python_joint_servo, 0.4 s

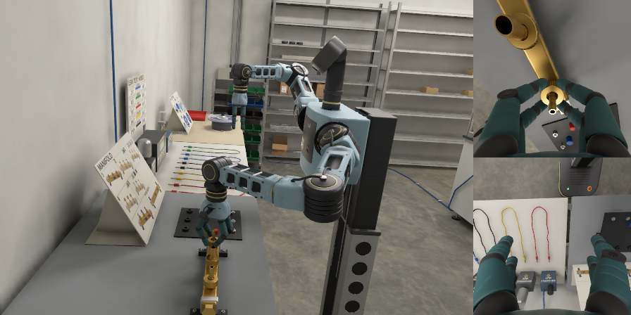R joints -3 119 23 120 -56 90 127, 363 -305 300, 0 0 -100, 0 100 0, 112, tips 19 -66 131, 19 66 131, -19 66 131, -19 -66 131. L joints 54 71 -61 114 -102 89 18, 423 313 79, 0 0 -100, 93 -38 0, 11, tips 19 13 130, 19 -14 130, -19 -13 130, -19 14 130. Torso joints 756. Base. Camera 396 1271 639, -2 -95 -30, -100 0 7
right.servo_j([-0.059, 2.074, 0.398, 2.101, -0.977, 1.573, 2.222])
right.gripper.move(0.112)
right.move_thumb(0.019, -0.066, 0.131)
right.move_index(0.019, 0.066, 0.131)
right.move_middle(-0.019, 0.066, 0.131)
right.move_ring(-0.019, -0.066, 0.131)
left.servo_j([0.947, 1.236, -1.069, 1.982, -1.787, 1.558, 0.308])
left.gripper.move(0.011)
left.move_thumb(0.019, 0.013, 0.130)
left.move_index(0.019, -0.014, 0.130)
left.move_middle(-0.019, -0.013, 0.130)
left.move_ring(-0.019, 0.014, 0.130)
torso.move(0.756)
base.move(0.000, 0.000, 0.000)

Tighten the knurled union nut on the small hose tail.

right.servo_j([-0.057, 2.073, 0.398, 2.100, -0.976, 1.575, 2.221])
left.servo_j([1.002, 1.244, -1.129, 1.983, -1.769, 1.546, -0.738])
left.gripper.move(0.000)
left.move_thumb(0.019, 0.005, 0.126)
left.move_index(0.019, 0.002, 0.123)
left.move_middle(-0.019, 0.001, 0.123)
left.move_ring(-0.019, -0.003, 0.123)
